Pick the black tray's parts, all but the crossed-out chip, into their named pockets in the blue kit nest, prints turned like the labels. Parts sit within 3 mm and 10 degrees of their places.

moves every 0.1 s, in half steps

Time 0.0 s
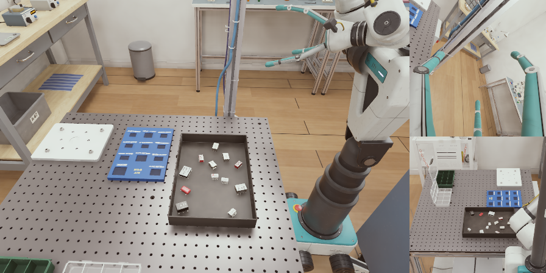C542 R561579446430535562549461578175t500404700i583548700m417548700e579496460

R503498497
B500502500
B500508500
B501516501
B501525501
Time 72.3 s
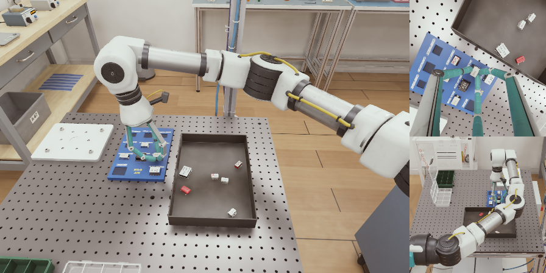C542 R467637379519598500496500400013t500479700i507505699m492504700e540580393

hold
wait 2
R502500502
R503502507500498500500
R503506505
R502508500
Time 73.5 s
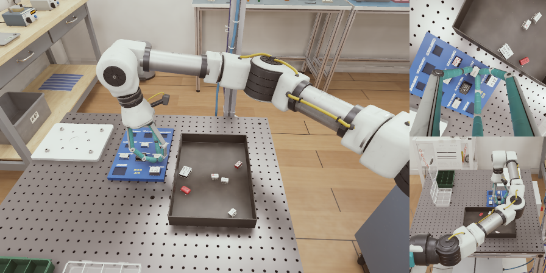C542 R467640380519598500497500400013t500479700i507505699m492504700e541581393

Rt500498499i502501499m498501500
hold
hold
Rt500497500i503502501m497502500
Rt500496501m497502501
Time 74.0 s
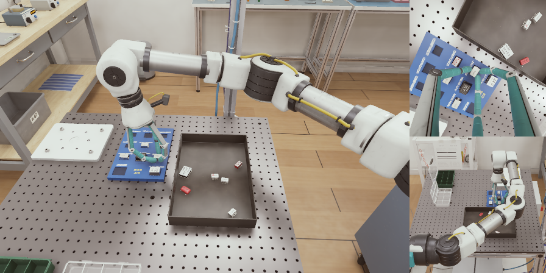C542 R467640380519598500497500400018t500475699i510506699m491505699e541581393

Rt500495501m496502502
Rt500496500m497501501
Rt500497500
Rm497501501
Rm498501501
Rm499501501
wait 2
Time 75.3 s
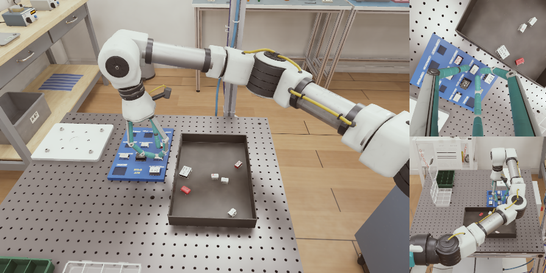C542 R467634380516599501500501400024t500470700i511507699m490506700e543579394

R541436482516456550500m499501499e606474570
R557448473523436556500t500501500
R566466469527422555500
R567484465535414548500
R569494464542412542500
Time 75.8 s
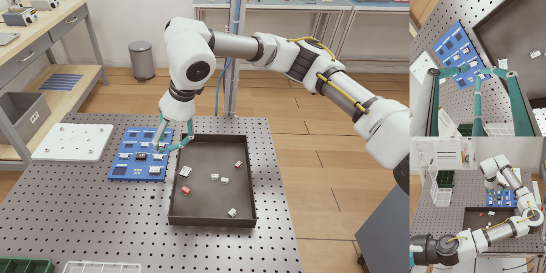C542 R475625376472595515541526412024t500471700i511507699m489507699e569577409

R569502464548414535500
R564504467550420525500
R555504471543430511500
R546504475535442499500
R530504484521460490500
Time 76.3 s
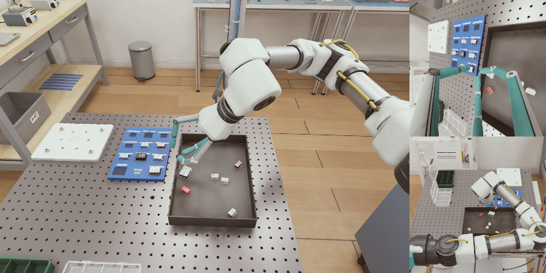C542 R487625370446582520574557465024t500471700i511507699m489507699e589580415

R517502489511476488500
R508500493
R503498495501496496500
hold
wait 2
R502498498t500504501i499500501m500499501
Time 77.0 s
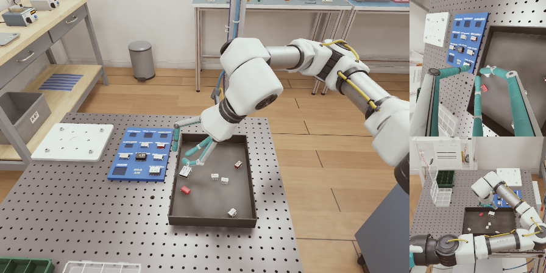C542 R488626369449584518579555472024t500471700i511507699m489507699e589580415

Rt500528503i497500505m502498505
Rt500560499i491499510m506495510
Rt500584483i487498510m510493510
Rt500576471i488499506m509494506
Ri491498502m507495502
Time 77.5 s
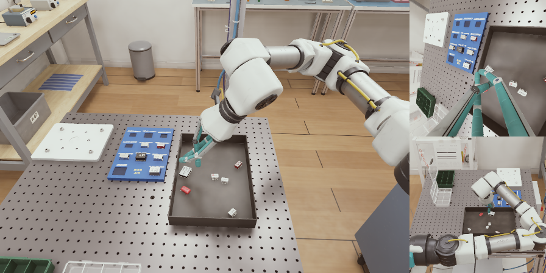C542 R488626369449584518579555472029t500547694i504508711m494502711e589580415

Ri496499500m504499500
Rt500497502i496497499m504500500
Rt500483512i498496492m502501493
Rt500453524i504496469m497505470
Rt500442520i511499446m490510446
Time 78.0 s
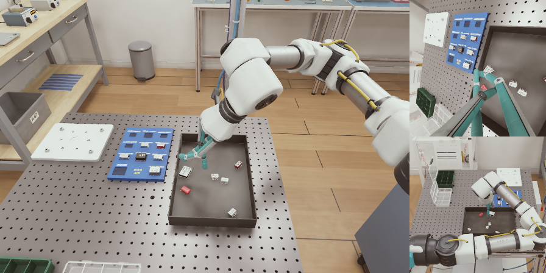C542 R488626369449584518579555472033t500556689i498506703m502494701e589580415

Rt500450511i515502445m485513447
Ri512502465m488511473
Rt500480505m498506489
Rt500491500i502501495m498502494
Ri501500498
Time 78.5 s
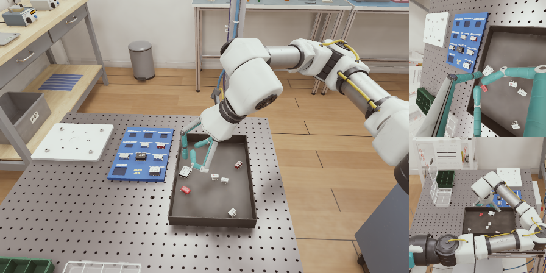C542 R488626369449584518579555472010t500506699i513508647m487506650e589580415

R502502498
R502512498
R502528498
R502544498
R502554498
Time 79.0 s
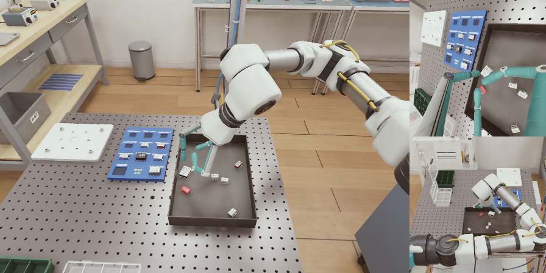C542 R488629369449584518579555472008t500500699i513508646m487508646e590581415

R502560498
R503552497
R501538496
R505520497
R513506497
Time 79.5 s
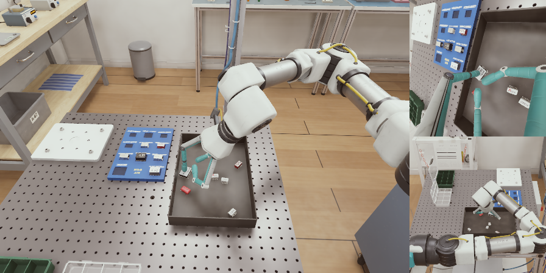C542 R488641369448584518579555472008t500500699i513508646m487508646e591582415

R521500496
R523500497
R521494496
R513486497t500502500
R507476497
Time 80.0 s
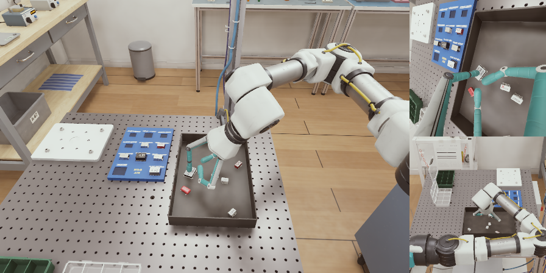C542 R492640369448584518579555472008t500500700i513508646m487508646e595582416

R502472498t500501500
R501470496
R500466490
R497464475t500499500
R491468455500500498500
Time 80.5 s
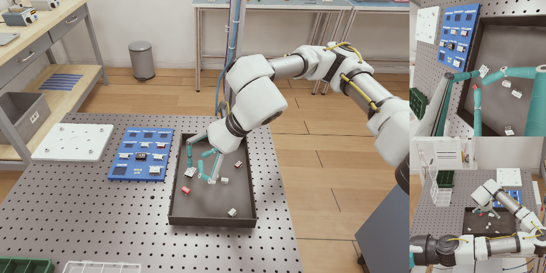C542 R492634368448584518579555472008t500500700i513508646m487508646e593581415

R489478436
R487490428
R490498434e441492489
R494502454
R496500472500500502500
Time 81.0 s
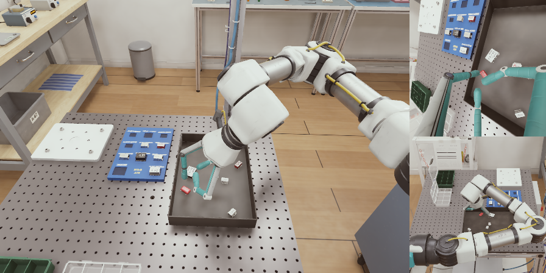C542 R490632356449584518579554472008t500500700i513508646m487508646e578580413

hold
hold
hold
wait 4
R502502498
R502510498
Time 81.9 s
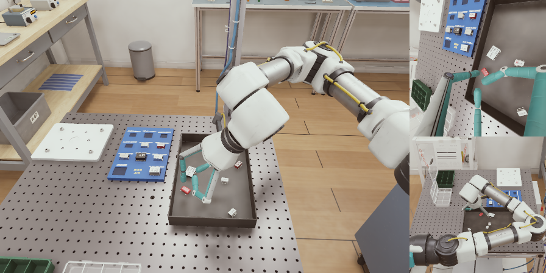C542 R489633354449584518579554472008t500500700i513508646m487508646e577580412

R502520498
R503528497
R503534497
R502534498
R502526498
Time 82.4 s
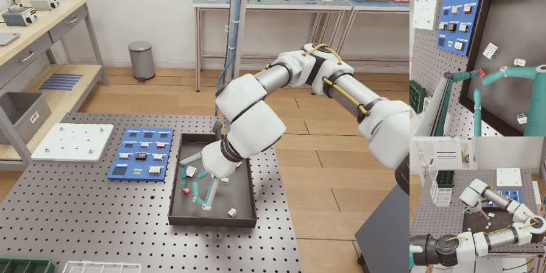C542 R489639354449584518579554472008t500500700i513508646m487508646e577582412

R502516498
R509508496
R519502496
R536500495t500502500
R548500494t500503499
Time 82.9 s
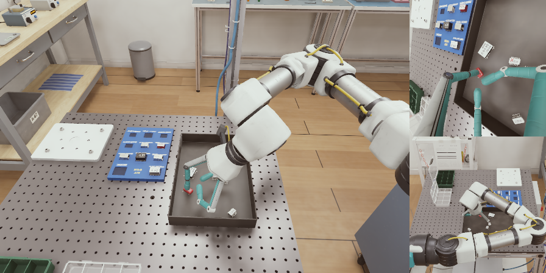C542 R493641353448584518579555472009t500497701i513508646m487508646e580582413

R546500494
R536498493t500504498
R521490496t500504499
R511480496
R505474497
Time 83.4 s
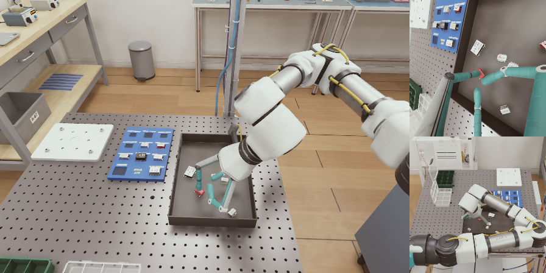C542 R498639353449584518579554472009t500502699i513508646m487508646e584582414

R502470498t500499500
R504466501494502499500t500498500
R510460508488504499500
R528458520478516495500
R547462537473528490500
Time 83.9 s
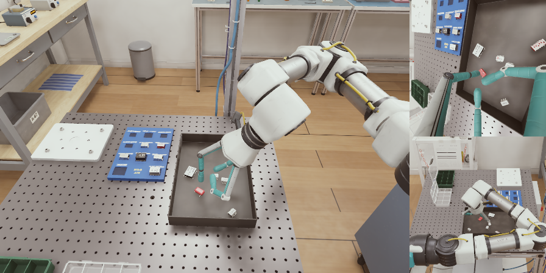C542 R501632355451586514578550463008t500500699i513508646m487508646e588581415

R565474549477548483500
R578486558487562477500
R584496559499572475500
R582500556509572475500
R563500542514556483500
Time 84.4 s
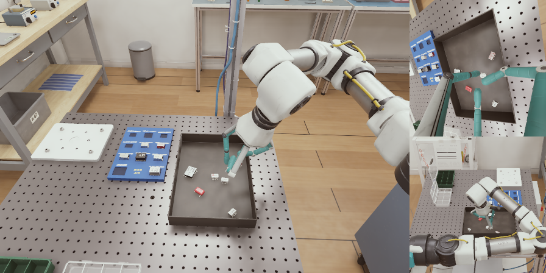C542 R519631369474593527558537428008t500500699i513508646m487508646e595580416

R540500525515536489500
R522500511514522493500
R517500508514516493500
R515500505513514495500
R513500505513514495500
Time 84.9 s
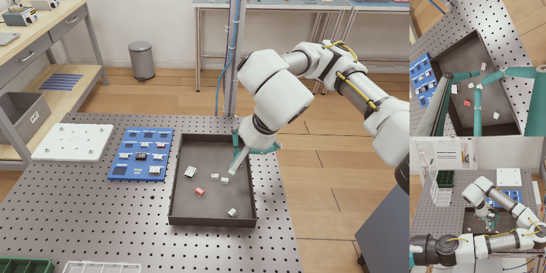C542 R525631373484591539548542423008t500500699i513508646m487508646e588580415

R515502505511514496500e486482497
R515502505511514496500
R513500505515514497500e486468497
R514502503517512496500
Re486448491
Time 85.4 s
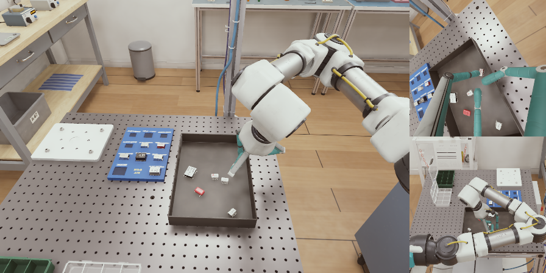C542 R528632375491586550542549423008t500500699i513508646m487508646e582575413

R504496501509504498500e501464496
hold
R502498498
hold
hold
hold
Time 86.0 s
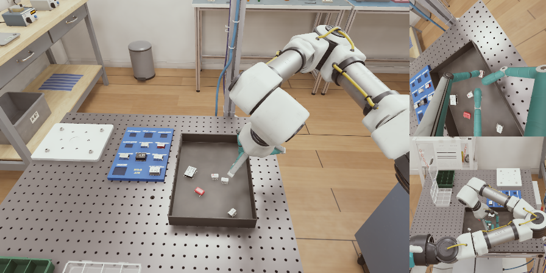C542 R528631376492585552541550424008t500500699i513508646m487508646e581570412

hold
R502504498
R502510498
R502520498
R502528498
R503534497
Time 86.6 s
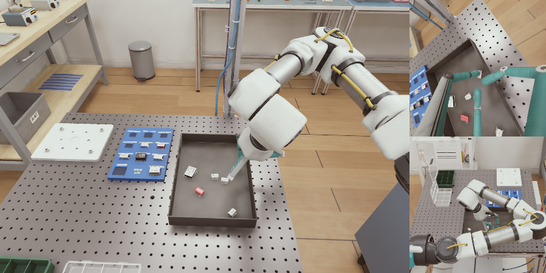C542 R528636376492585552541550424008t500500699i513508646m487508646e581571413

R503534497
R501526496
R498516498
R493508496
R485504495
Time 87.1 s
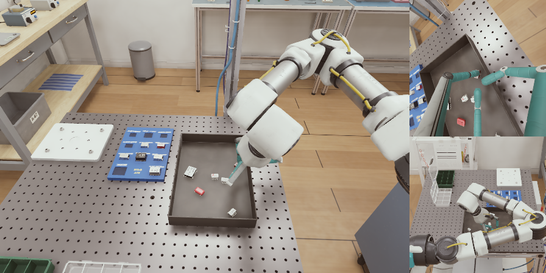C542 R528640376492585552541550424008t500499699i513508646m487508646e580572413

R466502495
R455502492t500502501
R455502492
R466502495
R480494498t500503499
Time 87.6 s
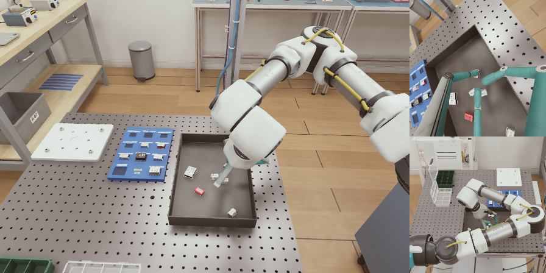C542 R520640374493585552541550424009t500498701i513508646m487508646e574570410

R492484498
R498478498t500503499
R501472496t500500499
R502468492498496502500t500499500e516490503
R501464488498492502500
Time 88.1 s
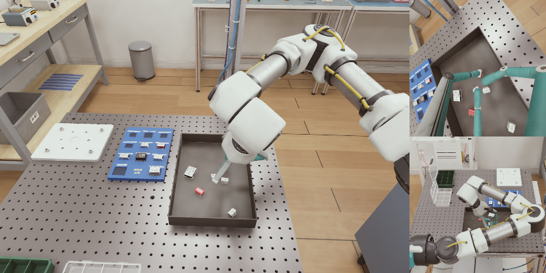C542 R518635374491586551542549424008t500501699i513508646m487508646e574569410

R500466471498484502500
R499476457500474500500
R493488445500468500500
R494496443502466500500
R496500454502474500500
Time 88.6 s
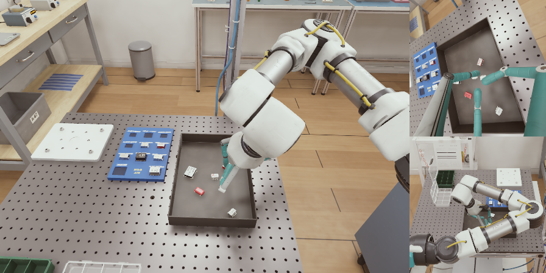C542 R517632365481586548556550434008t500500700i513508646m487508646e571565409

R498502471502484498500
R499500485
hold
R503498497
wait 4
R502504498
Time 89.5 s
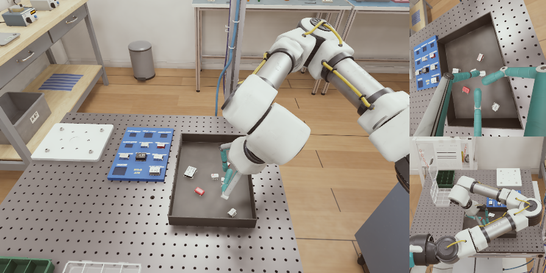C542 R516632362480586548560549437008t500500700i513508646m487508646e568564407

R502510498
R502520498
R500528498
R500534498
R502534498
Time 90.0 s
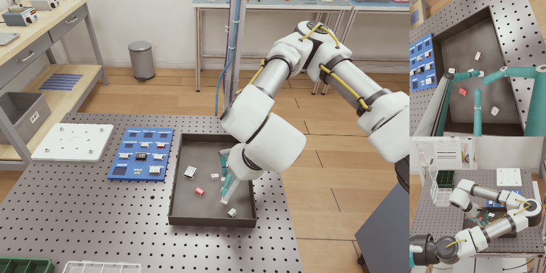C542 R516638362480585548560550437008t500500700i513508646m487508646e568566407

R503526497e503510503
R503516495e505502503
R500506490
R499504484
R499504477
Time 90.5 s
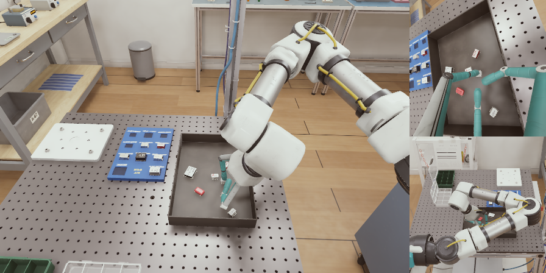C542 R516641361479585548559550437009t500498700i513508646m487508646e566566407

R499502475
R500492482t500504499
R500482490t500506499
R501476496t500505499
R503472497t500501500
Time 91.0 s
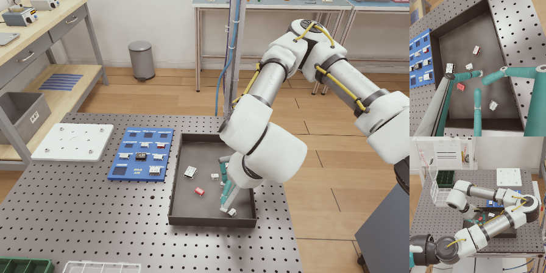C542 R516639358479585548559550437009t500502700i513508646m487508646e563564405

R503466497500496500500t500498500
R503462495502488500500
R506462491503472497500
R509468486504454493500
R510480480507432487500e554510526
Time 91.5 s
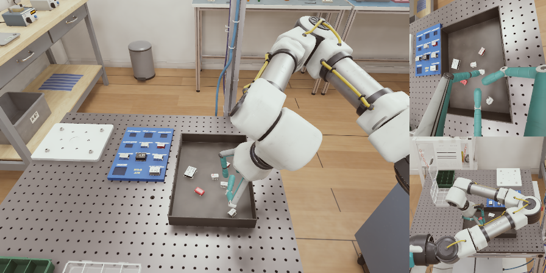C542 R516632357474585545569549447008t500500700i513508646m487508646e567563406

R509488477508418483500e565518530
R509494475509410479500e571528532
R509496475505406477500e580538529
R507496477503404474500
R505494478500402471500
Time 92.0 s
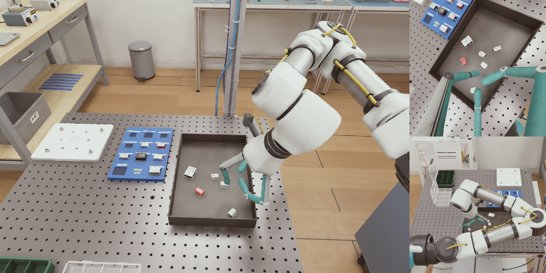C542 R517631351464589527593537505008t500500700i513508646m487508646e580567412

R505494478498400473500
R503496478495400476500
R503496478492398482500
R503496478489396485500
R500496480484394486500
